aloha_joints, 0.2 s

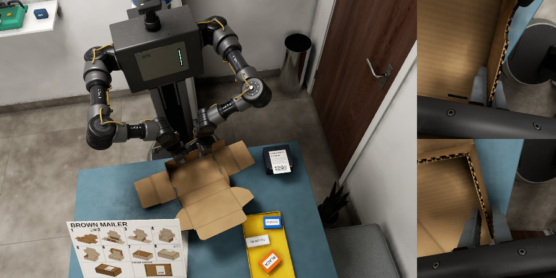R joints 93 10 -115 110 -56 -5 90, 430 -40 58, -1 17 -99, -99 -12 -1, 18. L joints 89 11 -118 112 -54 -13 102, 416 55 19, 2 -17 -98, -99 -11 0, 3. Torso joints 802. Base. Camera 1265 -56 1489, -53 10 -84, 29 95 -7
[1.556, 0.199, -2.067, 1.949, -0.935, -0.234, 1.786, 0.02, 1.629, 0.180, -2.009, 1.919, -0.979, -0.094, 1.570, 0.16, 0.802, 0.000, 0.000, 0.000]

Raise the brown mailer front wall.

[1.556, 0.204, -2.065, 1.951, -0.931, -0.231, 1.784, 0.00, 1.562, 0.169, -2.043, 1.862, -0.947, -0.139, 1.516, 0.16, 0.802, 0.000, 0.000, 0.000]
